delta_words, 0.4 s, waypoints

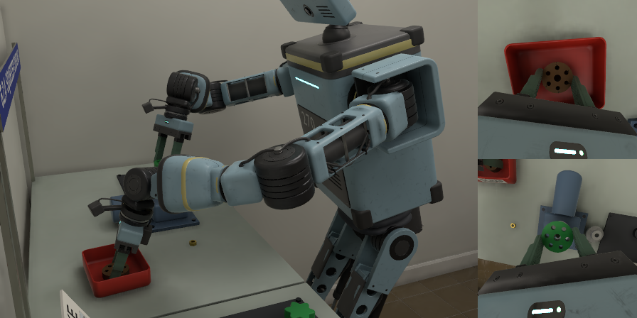R -200 405 1221, -23 94 -23, -70 1 72, 56. L -268 549 911, -36 93 -5, -16 -1 99, 55. Base. Camera 570, 0 31 95, 100 0 0

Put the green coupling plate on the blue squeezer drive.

R down 10 close 10 L down 1 tipaway 0 close 10 B500500500
